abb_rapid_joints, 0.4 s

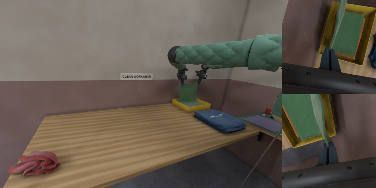R joints 92 40 -103 74 87 -67 -54, 998 -329 279, 23 0 -97, 97 0 23, 3. L joints 89 17 -101 68 100 -51 -42, 998 -78 278, 22 -42 -88, -97 -5 -22, 3. Torso joints 832. Base. Camera -83 925 531, 87 -40 -28, -40 -91 7
T_ROB_R: MoveAbsJ [92.0,40.5,-103.4,74.5,86.6,-67.3,-54.1], vmax, fine, tool0;
T_ROB_R: g_MoveTo 2.8;
T_ROB_L: MoveAbsJ [88.8,17.3,-100.8,68.1,99.7,-51.2,-42.1], vmax, fine, tool0;
T_ROB_L: g_MoveTo 2.6;
Set_torso [832.4];
Set_base [0.0,0.0,0.0];

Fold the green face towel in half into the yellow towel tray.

T_ROB_R: MoveAbsJ [89.6,38.8,-103.0,71.2,84.9,-64.4,-55.0], vmax, fine, tool0;
T_ROB_R: g_MoveTo 1.6;
T_ROB_L: MoveAbsJ [86.5,15.6,-100.6,64.1,98.5,-49.4,-44.3], vmax, fine, tool0;
T_ROB_L: g_MoveTo 2.3;
Set_torso [834.2];
Set_base [0.0,0.1,0.0];
